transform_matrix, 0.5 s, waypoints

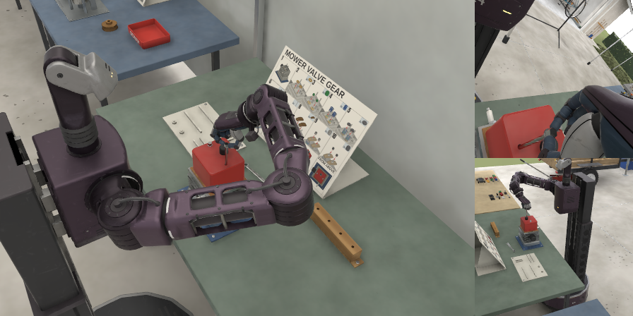R 384 11 269, 0 6 -100, -58 82 5, 3, tips 15 27 91, 16 47 92, 5 37 57, -9 35 51, -18 34 46. Base. Camera -36 -748 1080, 37 61 -70, 86 -51 1
matrix: -0.818 -0.575 -0.003 0.384 -0.575 0.816 0.058 0.011 -0.031 0.049 -0.998 0.269; gripper: 0.003; thumb: 0.015 0.027 0.091; index: 0.016 0.047 0.092; middle: 0.005 0.037 0.057; ring: -0.009 0.035 0.051; little: -0.018 0.034 0.046
base: 0.000 0.000 0.000

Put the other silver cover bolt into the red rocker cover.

matrix: -0.821 -0.570 0.041 0.381 -0.566 0.821 0.080 0.009 -0.079 0.042 -0.996 0.249; gripper: 0.000; thumb: 0.017 0.032 0.089; index: 0.016 0.042 0.089; middle: 0.005 0.037 0.056
